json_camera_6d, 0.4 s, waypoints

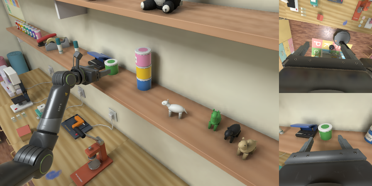R -184 -110 879, 47 -29 83, 88 26 -40, 85. L -836 -230 820, 3 82 58, 77 35 -54, 110. Camera 1034, -3 -82 -58
{"right": {"position": [-0.184, -0.110, 0.879], "rotation": [0.096, -0.922, -0.376, 0.879, 0.256, -0.402], "gripper": 0.085}, "left": {"position": [-0.836, -0.230, 0.820], "rotation": [0.640, -0.457, 0.617, 0.768, 0.352, -0.536], "gripper": 0.110}}

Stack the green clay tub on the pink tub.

{"right": {"position": [-0.142, -0.135, 0.958], "rotation": [0.088, -0.912, -0.401, 0.879, 0.261, -0.400], "gripper": 0.085}, "left": {"position": [-0.836, -0.230, 0.820], "rotation": [0.640, -0.458, 0.617, 0.768, 0.353, -0.535], "gripper": 0.110}}
